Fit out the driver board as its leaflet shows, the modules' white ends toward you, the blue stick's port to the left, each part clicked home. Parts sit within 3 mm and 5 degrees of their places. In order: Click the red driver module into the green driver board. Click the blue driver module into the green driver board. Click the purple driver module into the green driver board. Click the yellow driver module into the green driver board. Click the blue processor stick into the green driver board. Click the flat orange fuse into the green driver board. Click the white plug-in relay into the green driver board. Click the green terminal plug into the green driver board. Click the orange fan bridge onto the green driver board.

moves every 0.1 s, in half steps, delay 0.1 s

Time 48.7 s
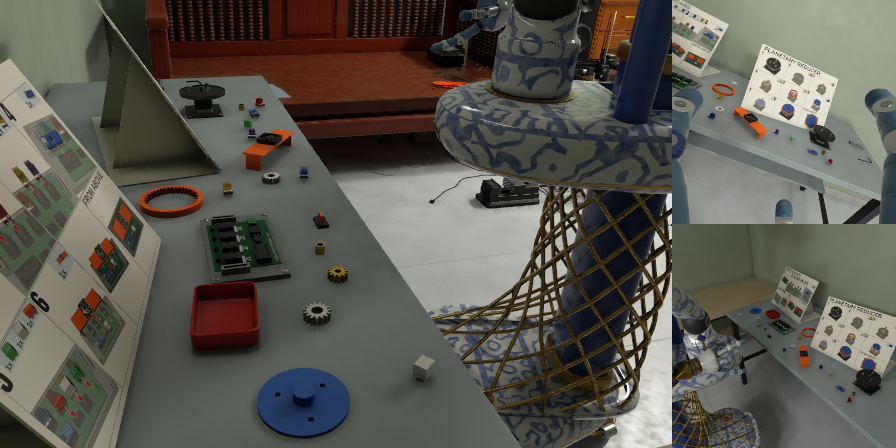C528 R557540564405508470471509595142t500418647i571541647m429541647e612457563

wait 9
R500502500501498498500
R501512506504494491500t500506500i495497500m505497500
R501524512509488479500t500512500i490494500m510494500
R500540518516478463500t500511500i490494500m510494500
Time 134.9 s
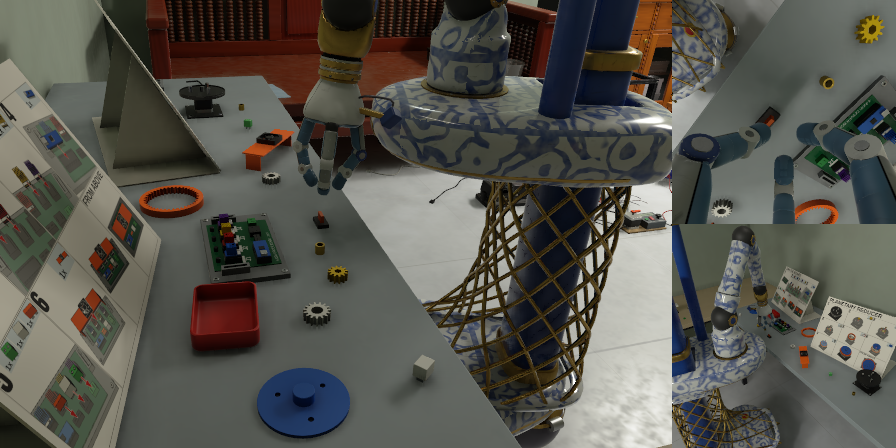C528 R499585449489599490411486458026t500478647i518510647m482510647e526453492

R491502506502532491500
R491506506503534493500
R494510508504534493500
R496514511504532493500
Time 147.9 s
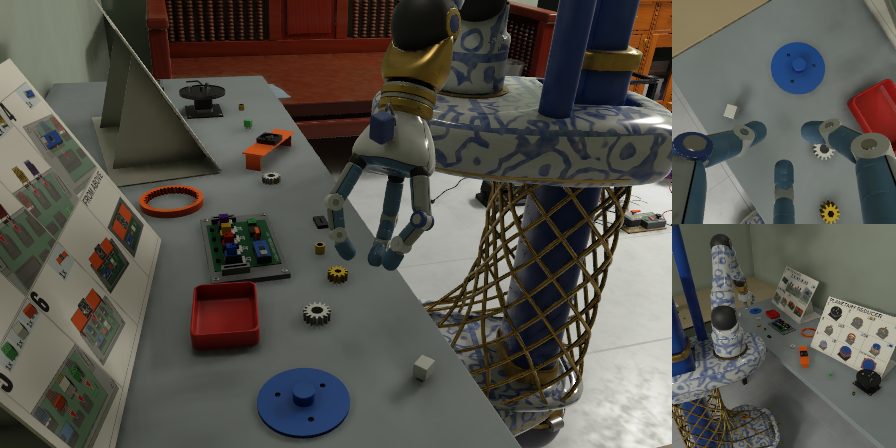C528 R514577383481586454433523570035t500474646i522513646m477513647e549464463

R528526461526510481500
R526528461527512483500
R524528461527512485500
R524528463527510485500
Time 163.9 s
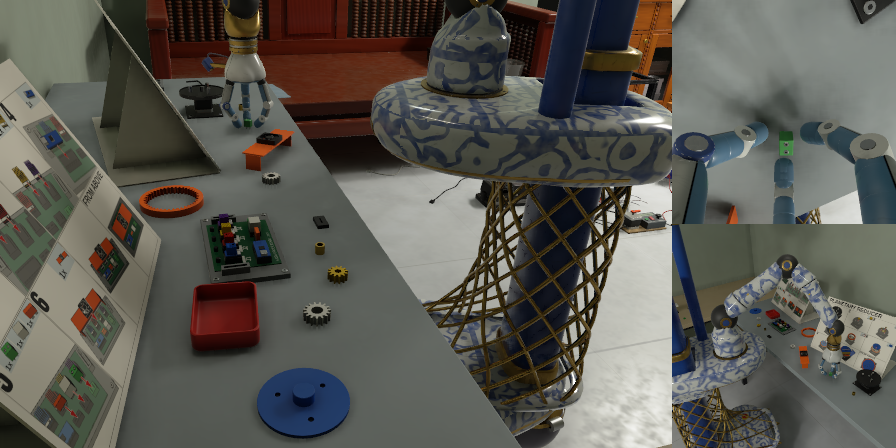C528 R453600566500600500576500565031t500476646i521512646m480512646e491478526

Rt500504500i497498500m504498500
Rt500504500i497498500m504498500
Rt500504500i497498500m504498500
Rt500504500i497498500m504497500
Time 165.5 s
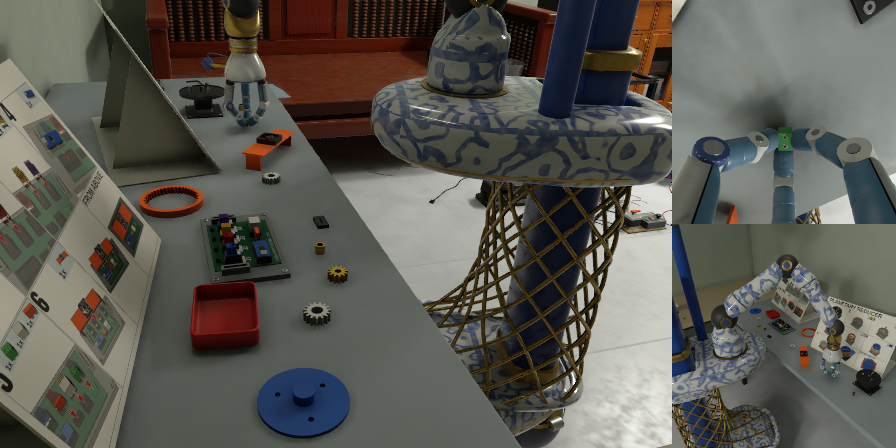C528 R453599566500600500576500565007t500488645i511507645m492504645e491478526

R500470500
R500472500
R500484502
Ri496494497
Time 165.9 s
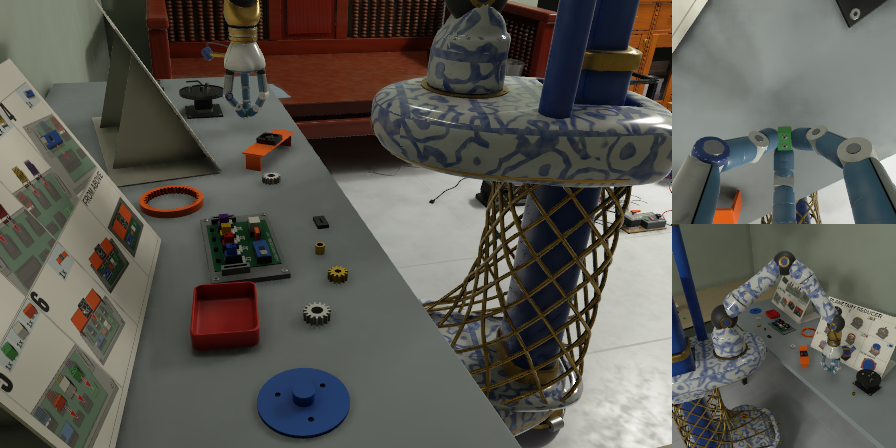C528 R453594566500600500576500565008t500487646i512508646m493504645e493475525

hold
Rm499500500
R500496498500498500500
R501482485500488500500
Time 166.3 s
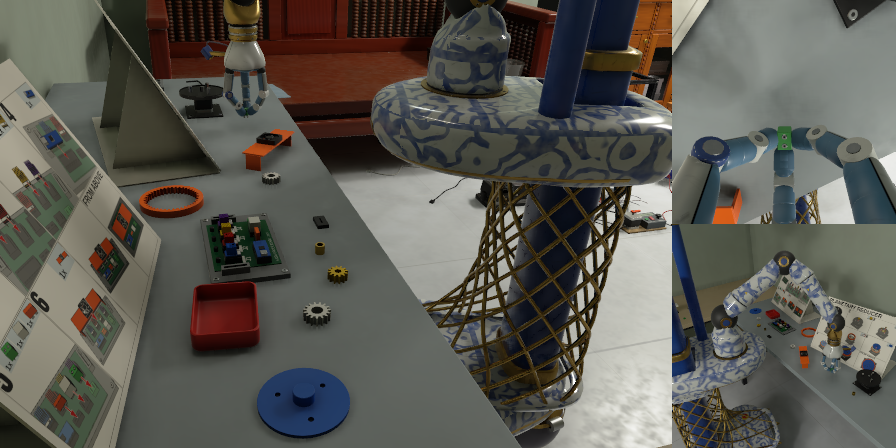C528 R453594566500600500576500565008t500487646i512507645m492504645e493474525

R505466468498476500500i498495498m502499499
R511452442498462500500t500503499i498496499m501500500
R514446421498452499500
R514446404498448499500t500504498
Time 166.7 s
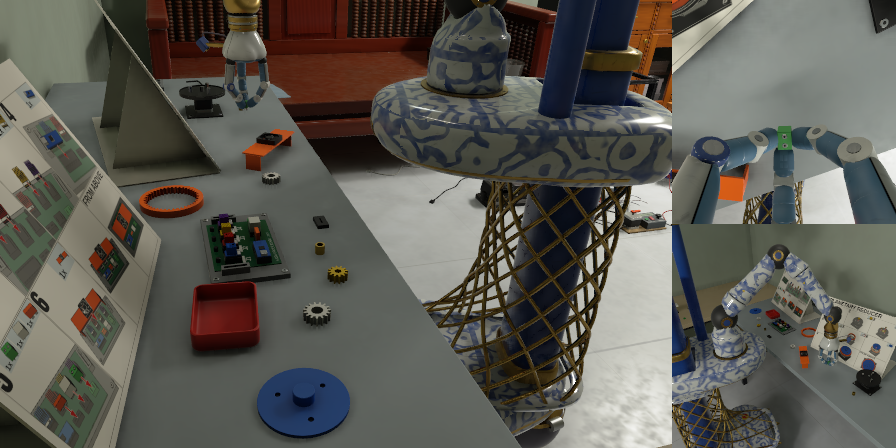C528 R454586558500600499561501579008t500487646i513508646m493504645e498468521

R515452400498450499500i496495497m503498498
R517456397498450499500t500505498i495494497m504498498
R516460393498450499500t500506497i494493496
R515466392498450499500i493493496m504498498
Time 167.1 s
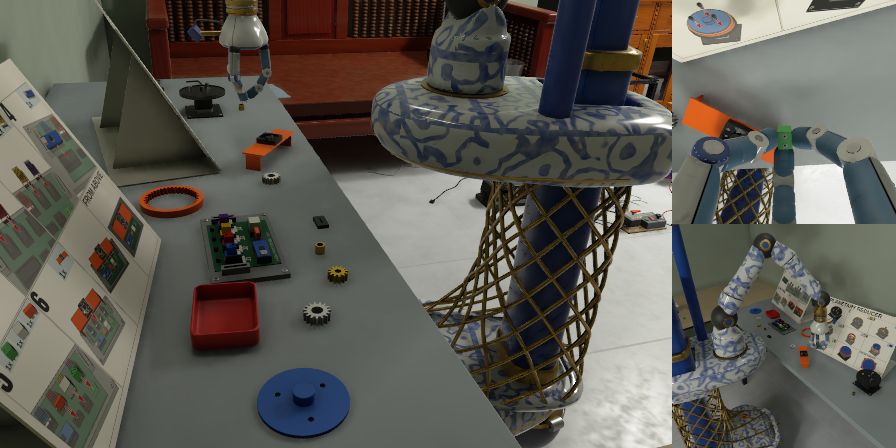C528 R457576536500600498528502596007t500487646i513507646m494503644e509458513

R515472392497448497500i493492495
R517478391498446499500t500506497
R517486389498446499500m501499499
R517496389496444499500
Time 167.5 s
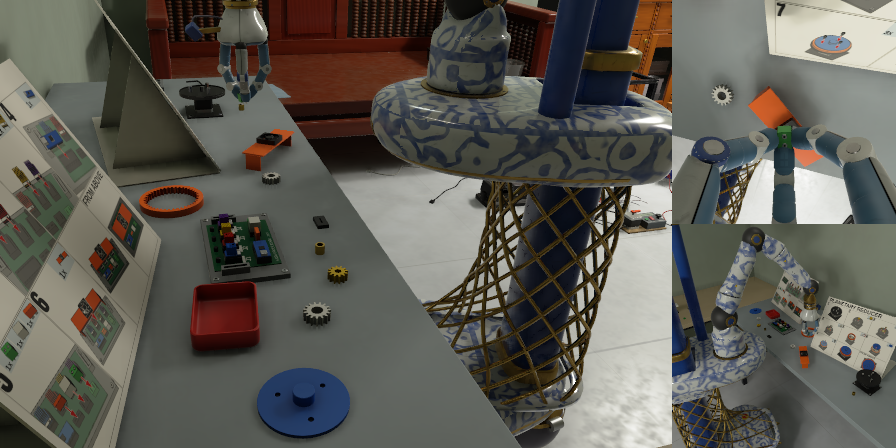C528 R461570513501600498490502599005t500487646i512507646m496503643e518453507

R515504390496444499500i495493497m498500501
R517514391496444499500i494492496m499500500
R517522391496446501500i495493496m499501501
R515530392496450501500t500505498i495493497m499501501
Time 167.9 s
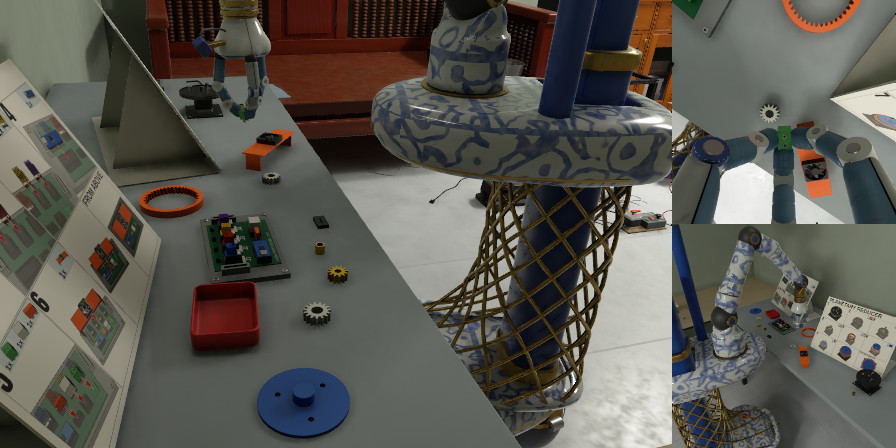C528 R465572490503600497451504587006t500487646i512507646m494503644e521453501

R514534394496450501500t500506497i494493496m501500500
R515538398494452501500m503498499
R515540400494452501500t500507497i493492495m504498498
R516538402496452501500
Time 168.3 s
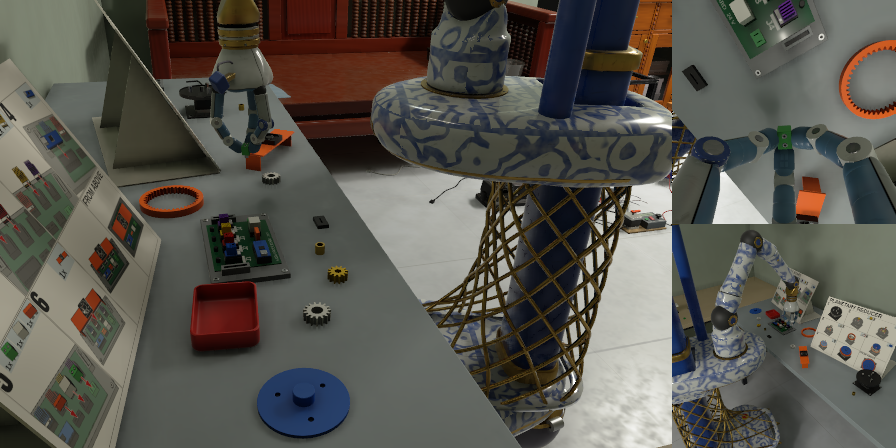C528 R468579467503600496423505564007t500487646i513507646m494504645e518457492

R515536406496450501500m503498498
R511536423494454501500
R507536445494460501500
R503534470496476501500
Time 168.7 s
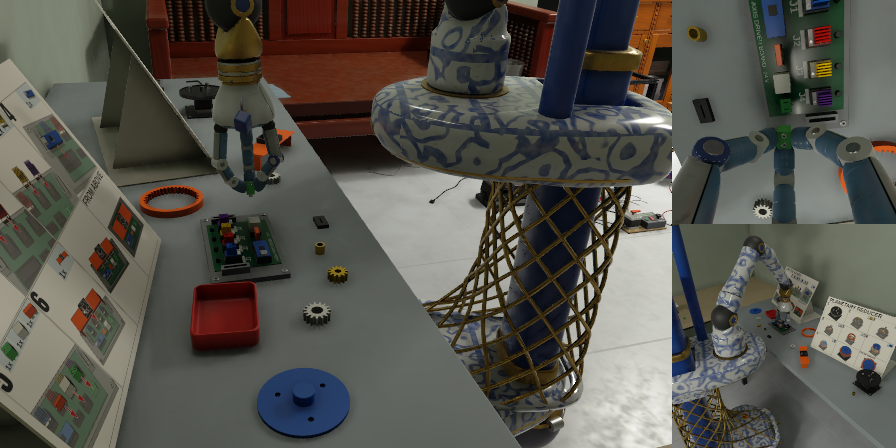C528 R471587449504600495406506534005t500487646i512507646m495503644e514465484

R502530491m500499500
R500518500t501505498i496494498m496501502
R500506502500500500500
Rt501506497m498501501
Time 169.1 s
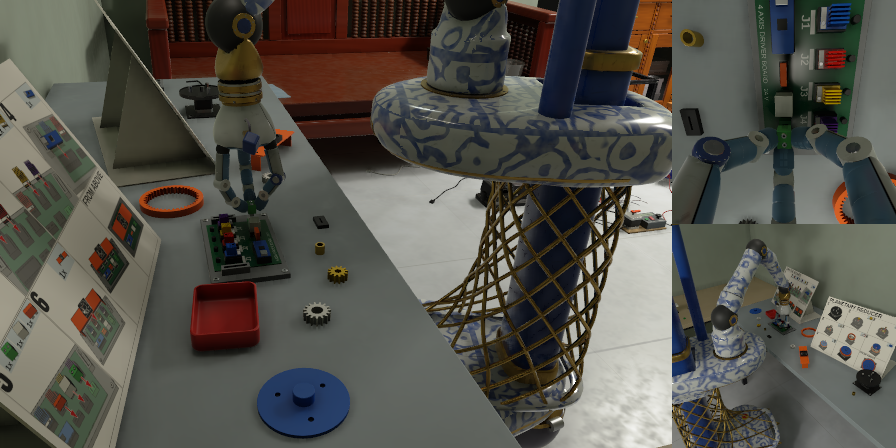C528 R471593447505600495404506527007t500487646i513507646m494503644e511469482

Rt500504498i496496498m500501500
Rt500503499i497497498
Rt500502499m500501500
R500500500498500500500
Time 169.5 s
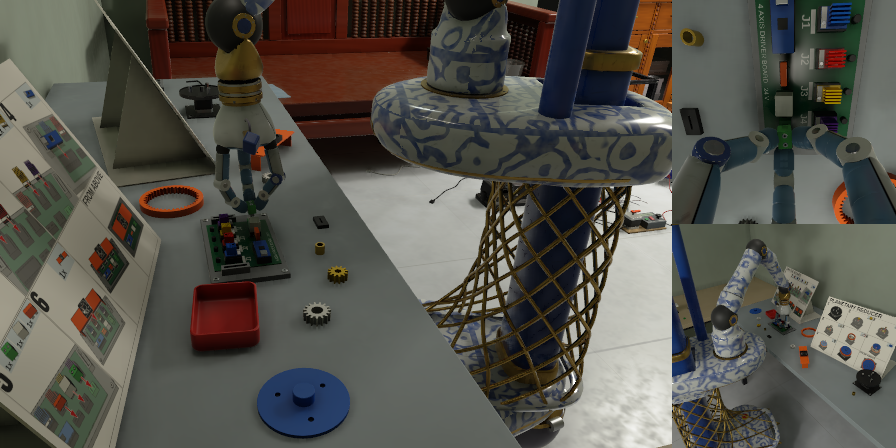C528 R471593447505600495404506527008t500487646i513507646m493504645e511469482

R500504502495504503500m501500500
R501508506489506507500m501499499
R503508505487508507500t500503498
R501508506487506507500
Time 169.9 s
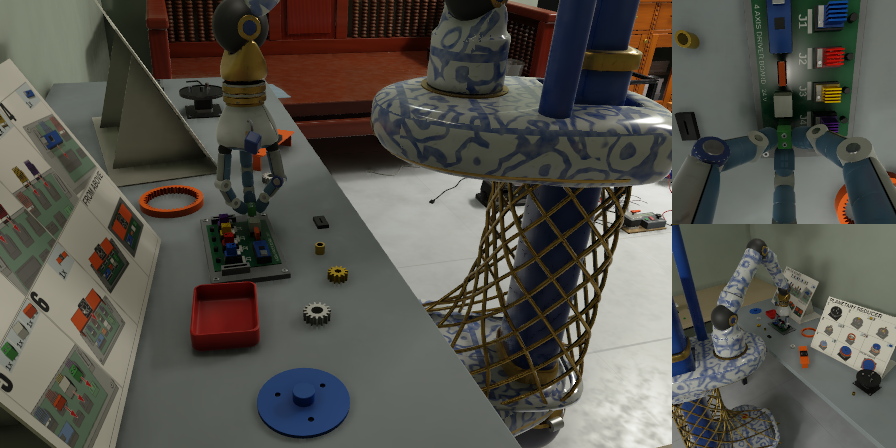C528 R471594447501599490404504529008t500486646i513507646m493504645e511468483

R501504504493504504500m499501500
hold
Rt500503499
Rm501499500
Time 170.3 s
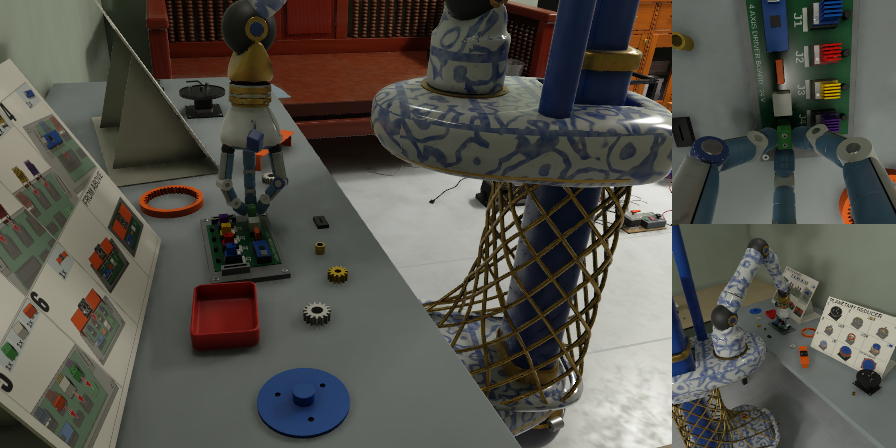C528 R471594448499599485405503532009t500487646i513507646m493505644e510467486

R500500500
hold
Rm499500501
R500500500498496499500
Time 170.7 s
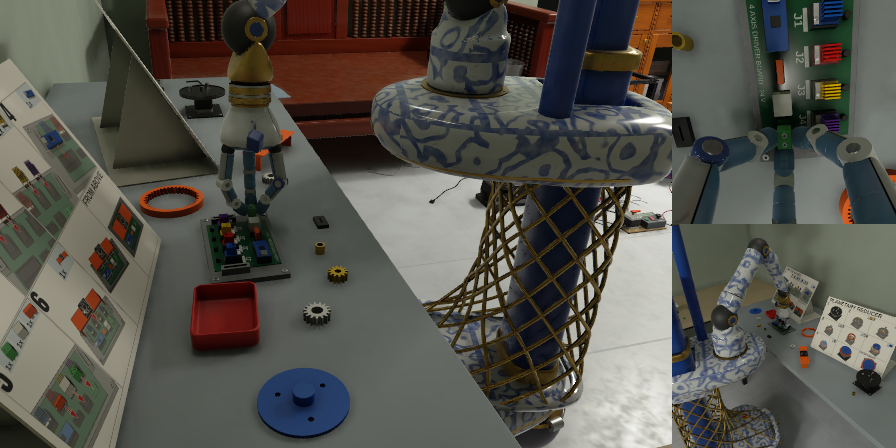C528 R471595448499599485405504532008t500486646i513507646m493504645e510467486

R498502500498492499500m500500499
R498504500
R498504500
R500506500
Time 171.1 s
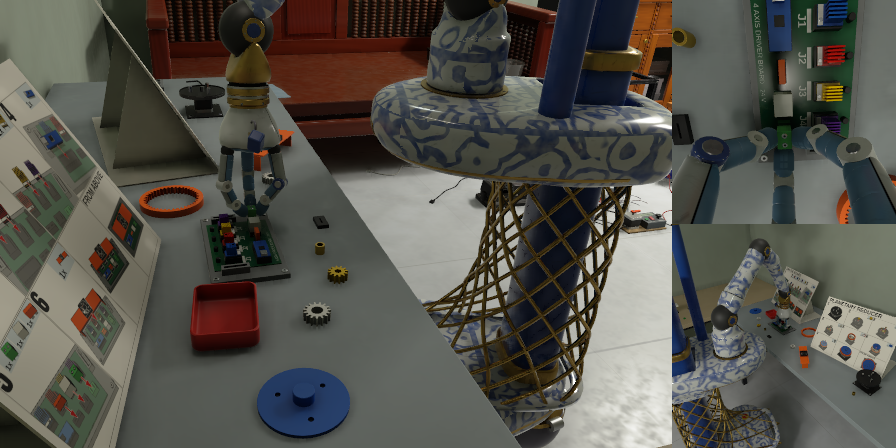C528 R471595448500599484404504528008t500486646i513507646m493504644e509467487

R500508500
hold
Rt500504499i497496498m501499500
Rt500505498i496495497m502499499
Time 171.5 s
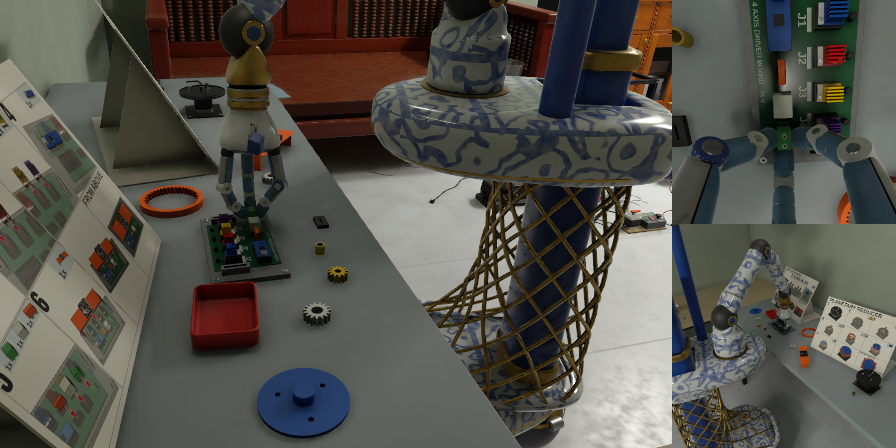C528 R471596448500599484404504528008t500487646i512507646m493504644e508468487

Rm503499499
Ri495494497m504498499
Rt500506497i494493496m504497498
R500504500498500500500m504497497
R500506500498498499500
R500510500496498499500m504498498
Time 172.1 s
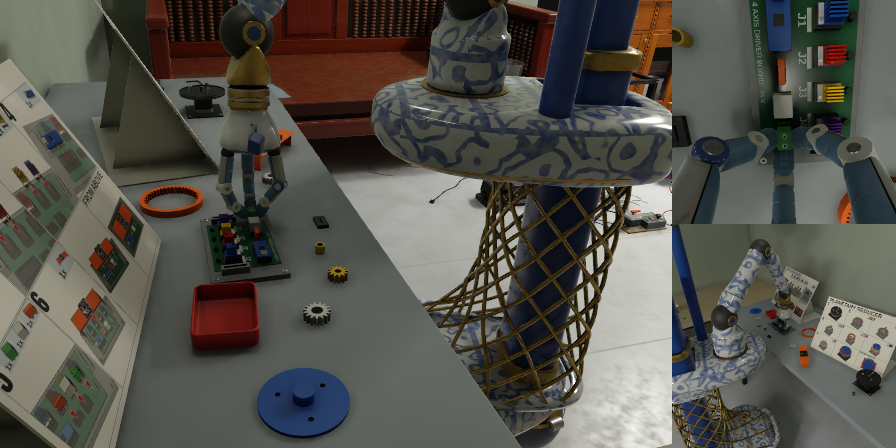C528 R471596448500599483404505528006t500487646i512507645m494503644e508468487

R498516500496500499500
R500520500494500499500
R500520500493500497500
R500520500
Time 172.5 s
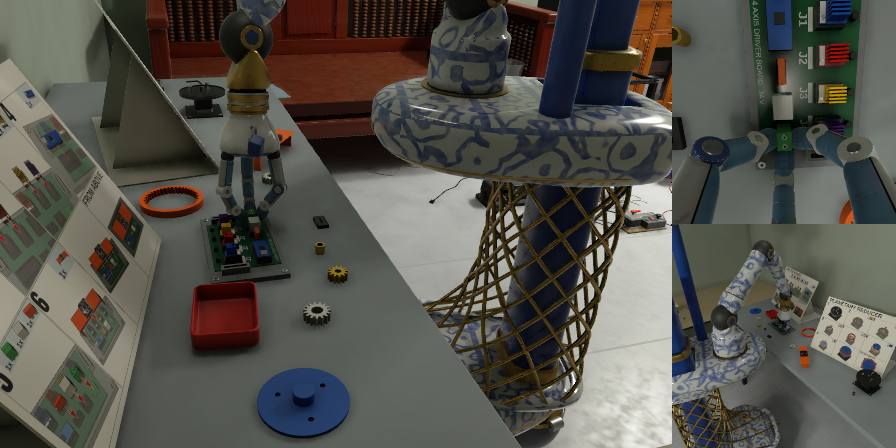C528 R471598448501598480404506527006t500487645i512507645m495503643e505469489

R500518500498500499500
R501512498
R501504498502500500500
R501498498506500501500i494494497m501498499
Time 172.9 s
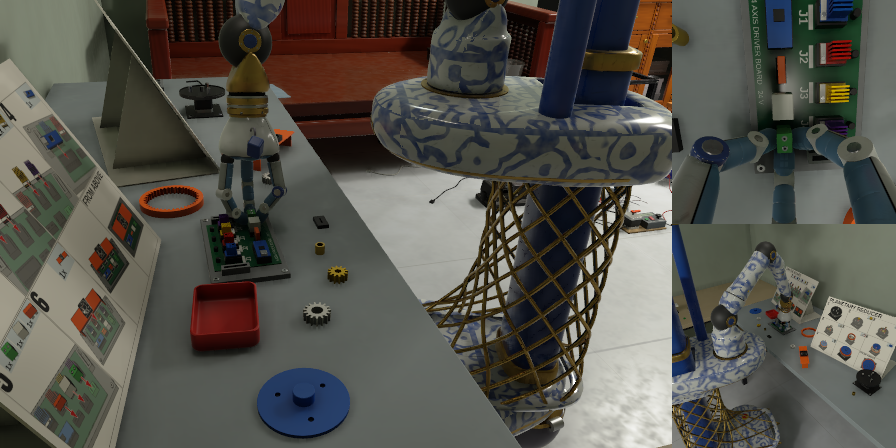C528 R471599448501598478404507527005t500487645i512507645m496503643e503470491

R501494498507500503500
R501492496505500503500
R501492498
hold
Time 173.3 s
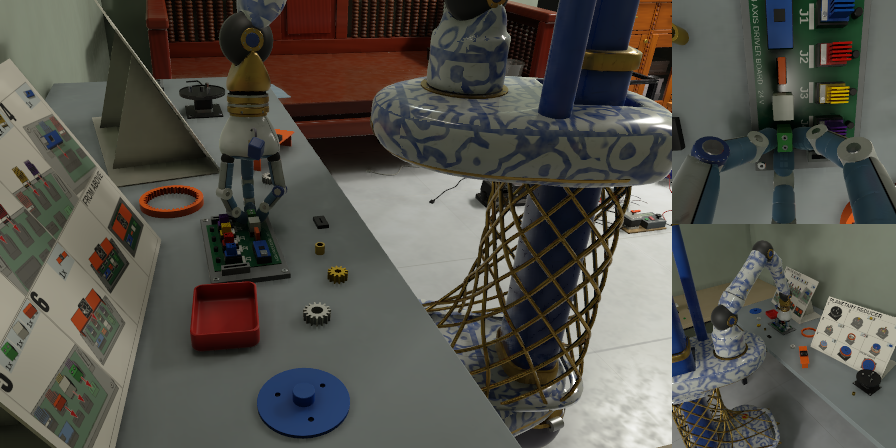C528 R471598448500598482404505527006t500487646i512507646m494503643e506470489

hold
hold
Rt500504498i497496498m501499499
Rt500501500i501500500m501500500
Rt500499500m499500500
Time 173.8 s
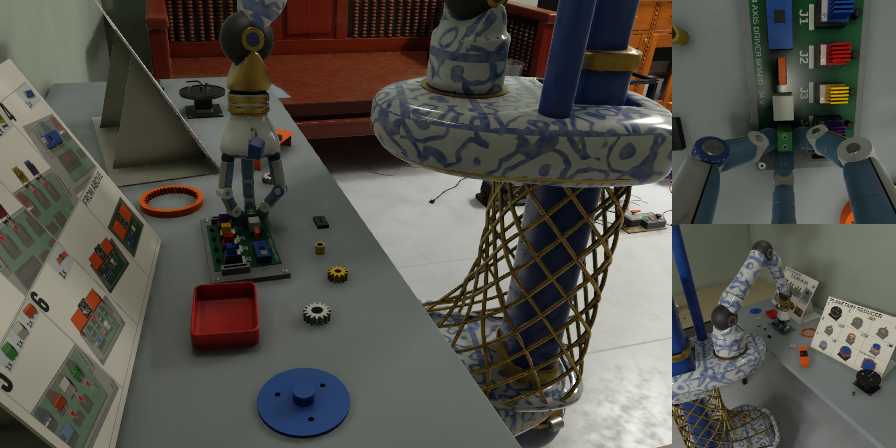C528 R471598448500598482404505527007t500487646i512507646m494503644e506469488

Rt500498500i502500500m498501500
Rt500498500i502501500
Rt500497500i503501500m498501500
Rt500495500i504502500m493504501
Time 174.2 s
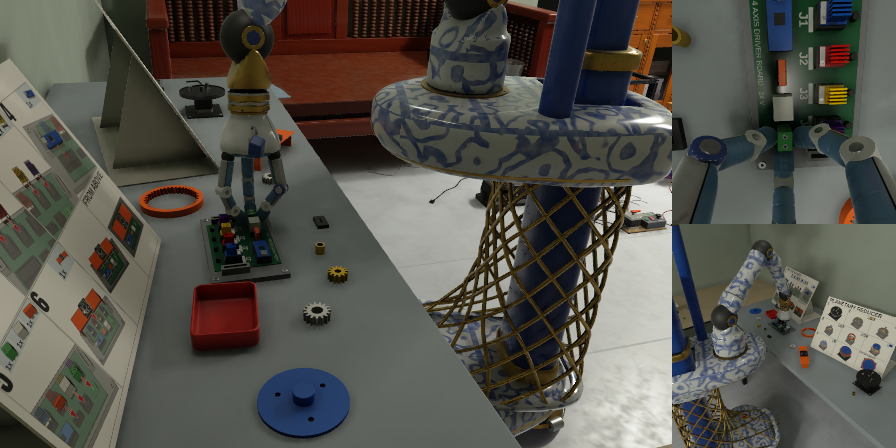C528 R471598448500598482404505527011t500484646i515509646m492504644e506469488

Ri503501500m492505502
Rm492505502
hold
R500494500m497502501
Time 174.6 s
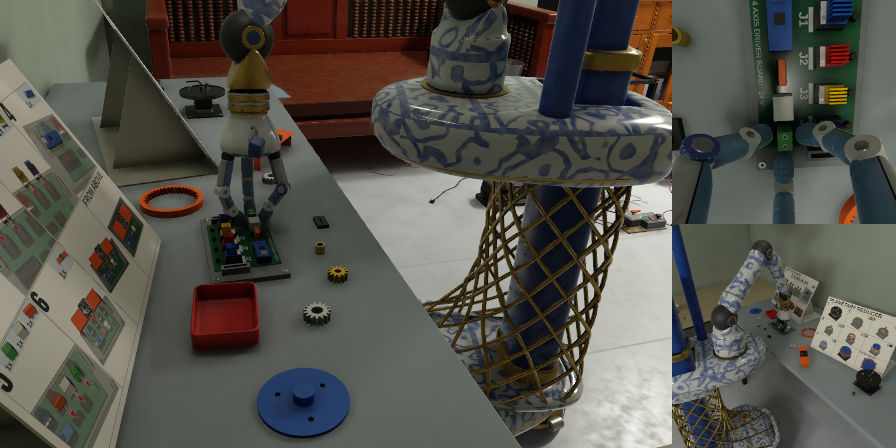C528 R471598448500598482404505527023t500480646i518510646m484509646e506469488

R500484500t500499501
R500476500
R500468500
R500472500
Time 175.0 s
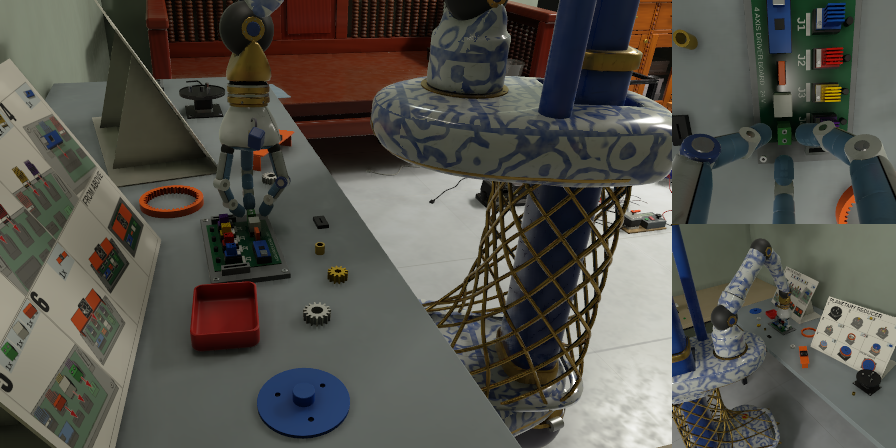C528 R471594448500598482404505527025t500479647i518510646m482510646e508467489

R500486502
hold
hold
R500498500
R500492508499496504500t500495499i505503500m495503500
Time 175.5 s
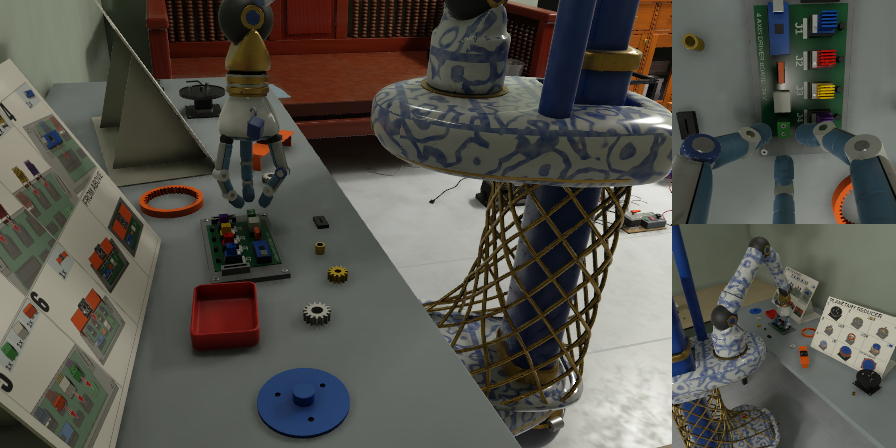C528 R471591448500598482404505527025t500479647i518510646m482510646e510465490

R502478524497492515500t500489499i510506500m490506500
R502470551498484527500t500485500i514508501m486508501
R502470578502474536500t500486500i513508500m487507500
R500480597507468539500i508505500
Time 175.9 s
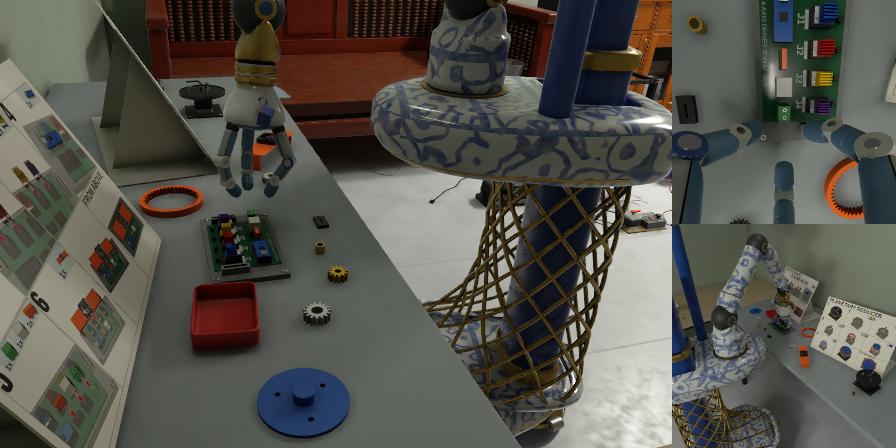C528 R471587453491598480402495521045t500469646i526515646m474515647e514460494

R501490607513464536500
R500496611519462528500
R499498609523464519500
R497500610525464509500
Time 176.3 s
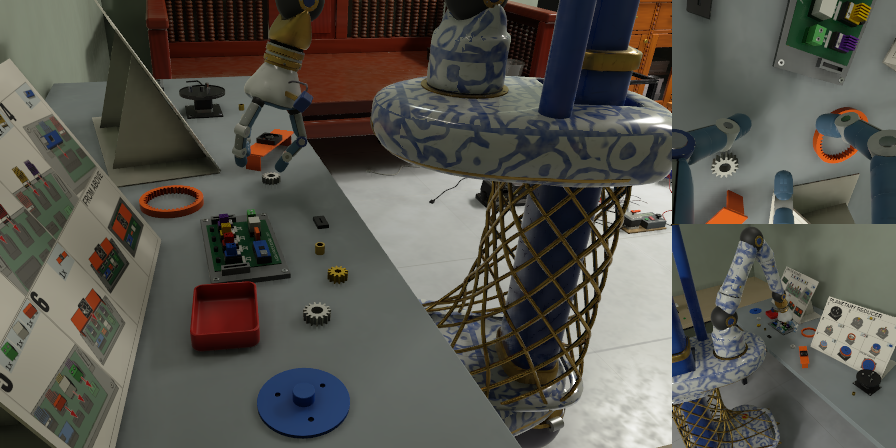C528 R470585475471594483405469495063t500460646i534520646m466519646e520453503

R495500610524462498500
R496500612523460486500
R495498610521460476500
R494498606520462471500
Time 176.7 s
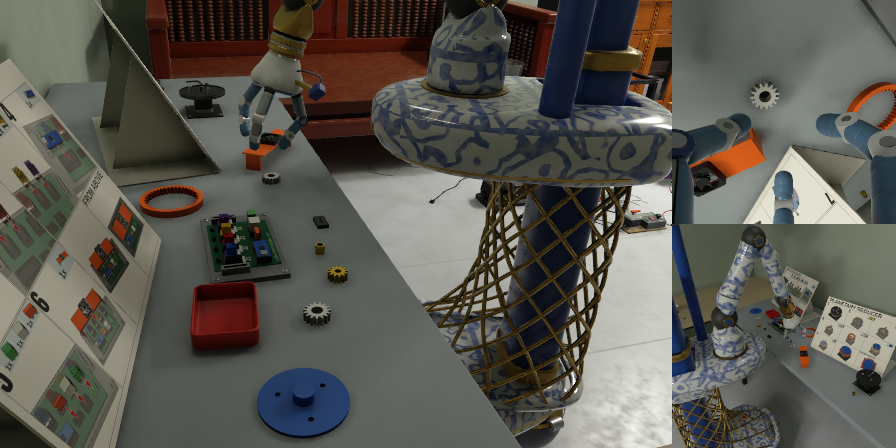C528 R469585498474596491411472464063t500460646i534520646m465520646e519451515

R493500602517462469500
R494502586512468472500
R495502565508476480500
R499502537505486486500
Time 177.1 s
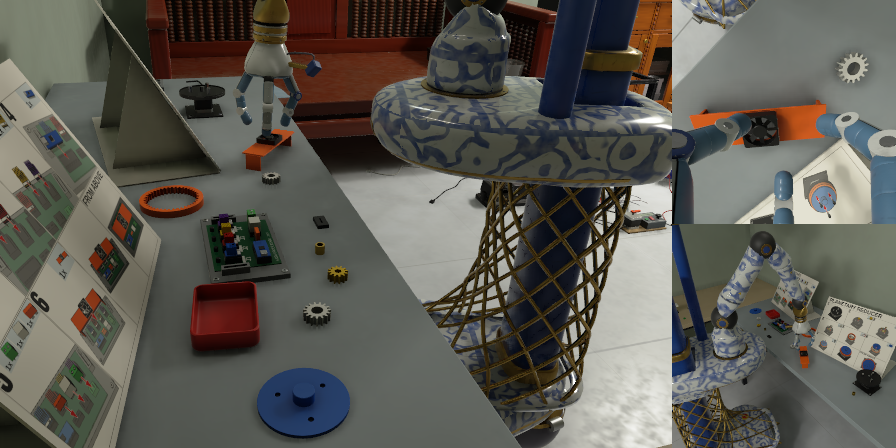C528 R469585519495600498421495438063t500460646i534520646m465520646e516454532

R499500515
R499500502
R500500500500500500500
hold
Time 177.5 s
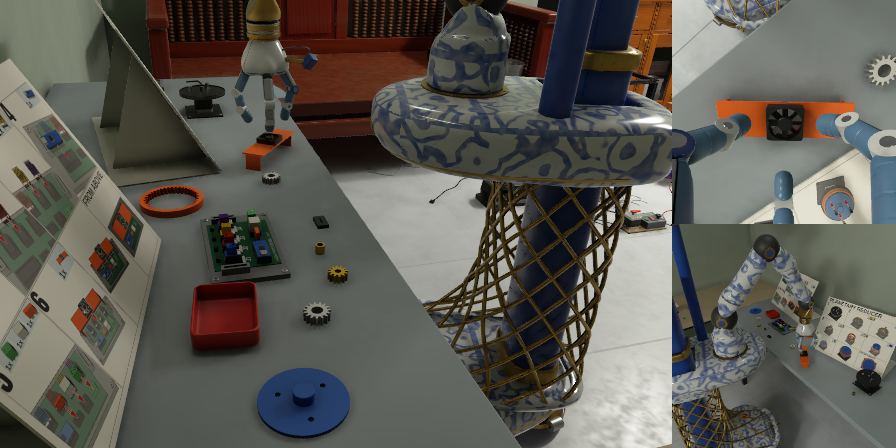C528 R469585524501600500425501434063t500460646i534520646m465520646e514456535

hold
R500512500
R500524500500502502500
R500530500
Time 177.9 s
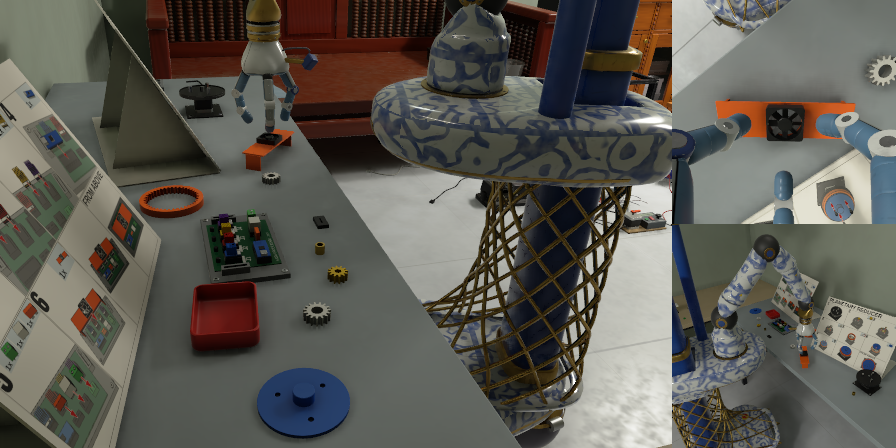C528 R469586524501600500425501433063t500460646i534520646m465520646e513457535

R502528500500502500500
R500524500500502500500
R500520500
R500510500
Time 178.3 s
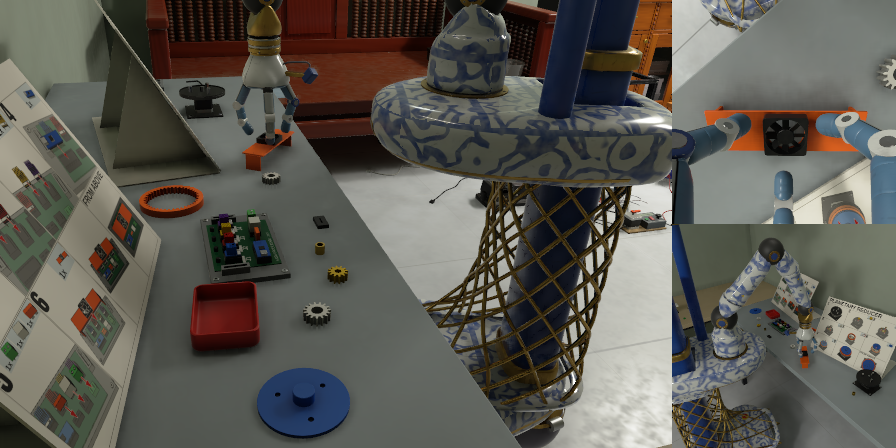C528 R469592524500600500424500435063t500460646i534520646m465520646e509460535

hold
hold
Rt500505500i496498500m504498500
hold
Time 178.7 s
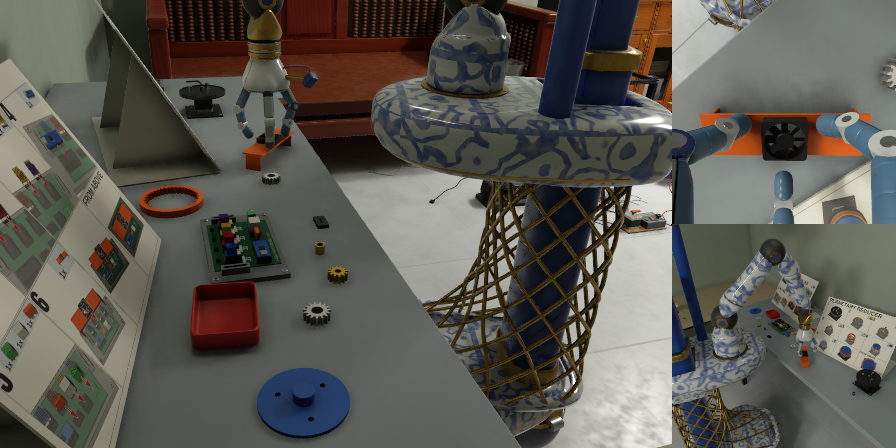C528 R469593524500600500424500435063t500460646i534520646m465520646e508460535

Rm504498500
Rt500504500i496497500m504498500
Rt500504500m504498500
Rt500504500i496497500m504498500
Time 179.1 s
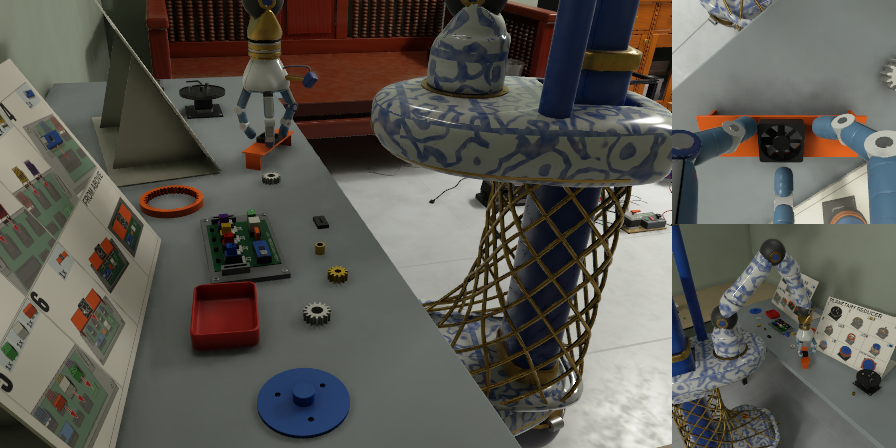C528 R469593524500600500424500435053t500466646i530518646m470517646e508460535

Rt500499500m504498500
Ri496498500m504498500
Ri496498500m504498500
Ri496498500m504498500
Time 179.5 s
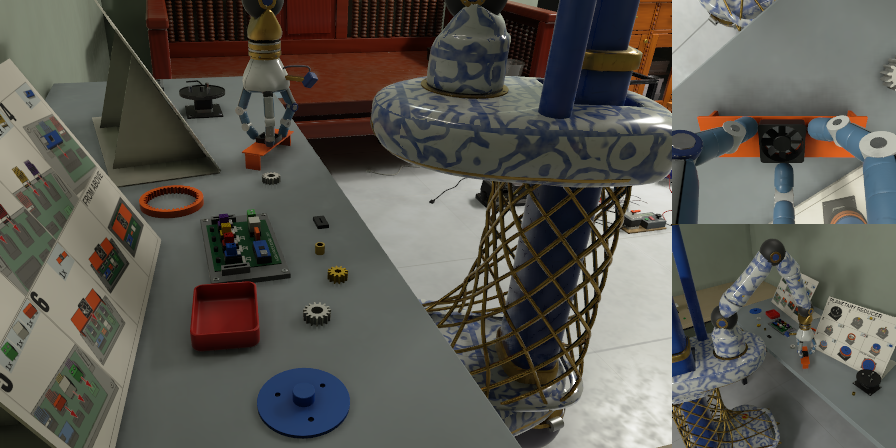C528 R469593524500600500424500435047t500466647i527516646m475515646e508460535

Ri497498500m504498500
Ri497498500m504498500
Ri496498500m499500500
Ri500499500m501500500
Rt500504499i496497498m506497498
Rt500508498i491495497m511494496
Rt500511497i488493495m513492494
hold
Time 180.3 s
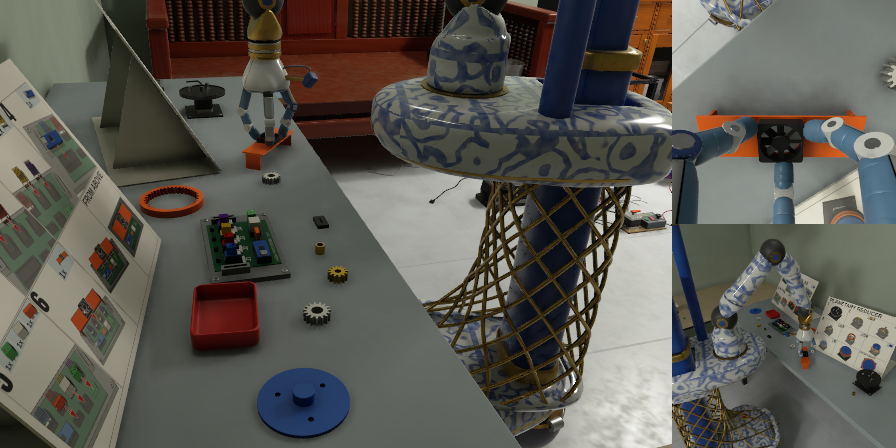C528 R469593524500600500424500435041t500466646i524513646m479512646e508460535

Rm511494495
hold
R500494500
R500480500
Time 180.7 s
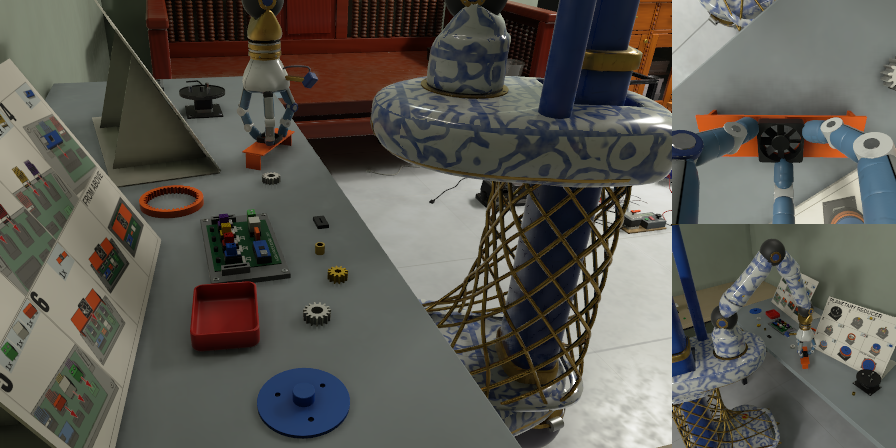C528 R469593524500600500424500435039t500467646i523513646m479512646e508460535

R500470500
R500468498
R500476498
hold
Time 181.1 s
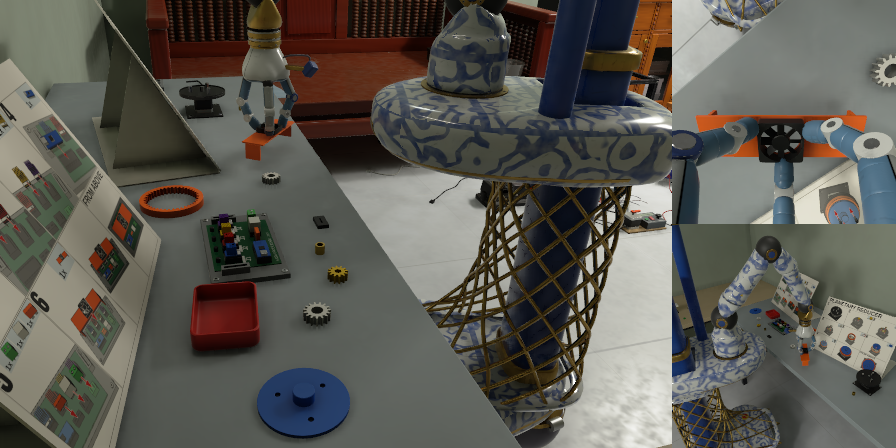C528 R469587524500600500424500435039t500467646i523513646m479512646e512457535

hold
hold
R500486482500496500500
R499474459500490500500
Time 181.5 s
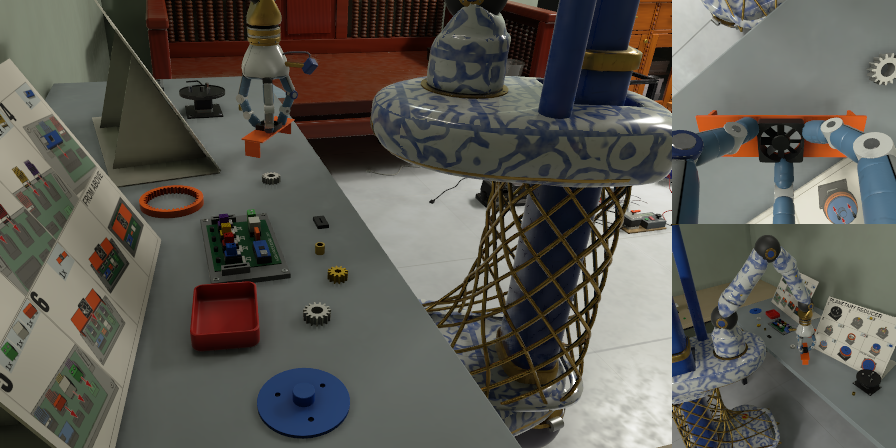C528 R469587524500600500424500435039t500467646i523513646m479512646e513457535

R498472431500484500500
R494478407500482498500
R495488392500480498500
R494496388500480500500
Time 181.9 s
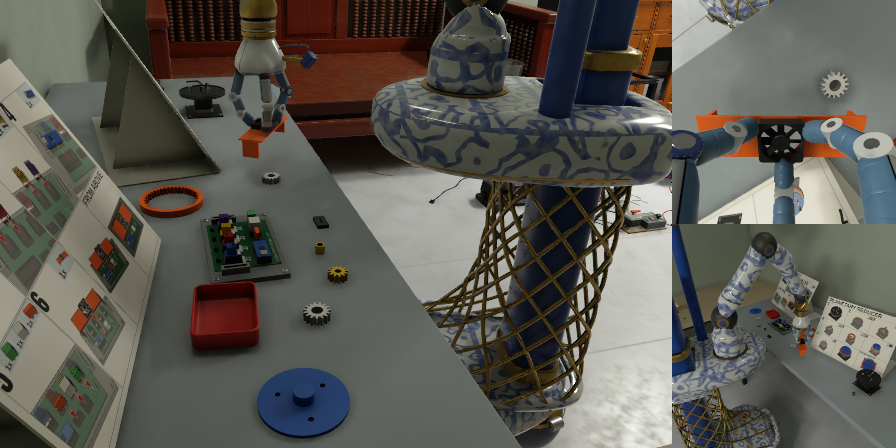C528 R468581508501600500432501426039t500467646i523513646m480512646e514455529

R495498386500480500500
R495498386500480500500
R494500386498480500500
R494500386498480499500
